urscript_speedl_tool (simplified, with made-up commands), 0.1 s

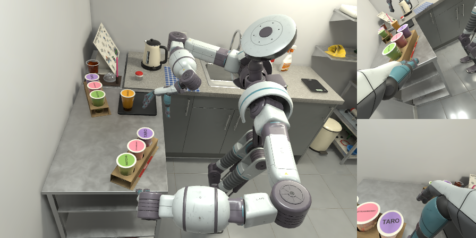R -5 833 1071, -20 95 -23, -93 -10 36, 119, tips 21 -14 152, 30 126 155, 5 130 155. L 5 987 539, 4 99 -13, 29 -14 -95, 35, tips 73 -128 92, 37 -177 120, 6 -190 126. Base. Camera 1978, 9 63 77, 99 -14 0

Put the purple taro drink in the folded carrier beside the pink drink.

halt
